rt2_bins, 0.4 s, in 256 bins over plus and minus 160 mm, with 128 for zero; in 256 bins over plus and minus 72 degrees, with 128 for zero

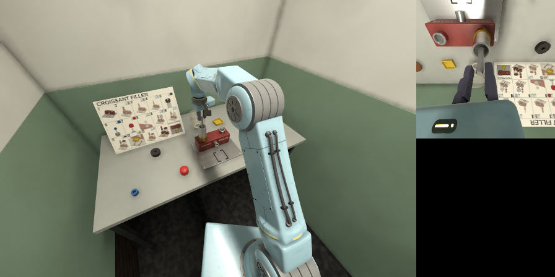R 576 278 228, 0 0 -100, -68 74 0, 22. Base. Head 5 45. Camera 21 192 647, 70 6 -71, 8 -100 0

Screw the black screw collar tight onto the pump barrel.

0 123 143 144 128 128 145 36 128 128 128 128 128
